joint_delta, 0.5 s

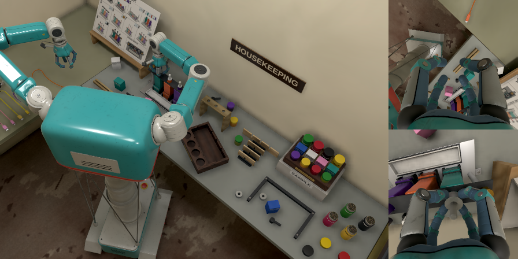R joints 81 29 -66 73 83 -92 55, 531 -89 146, 0 1 -100, 100 6 1, 28, tips 0 -19 121, 20 0 122, 0 22 122, -21 0 122. L joints 103 88 -88 122 -69 85 106, 369 321 270, -1 -1 -100, 60 80 -1, 35, tips 0 24 123, 24 0 123, 0 -24 123, -24 0 123. Torso joints 429. Base. Camera -728 -468 1545, 55 8 -83, 19 -98 4

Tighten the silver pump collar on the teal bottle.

R499501501502500499519506t500496500i502500500m500502500r497500500 L500500500500500500500499t500500500i500500500m500500500r500500500 B500500500
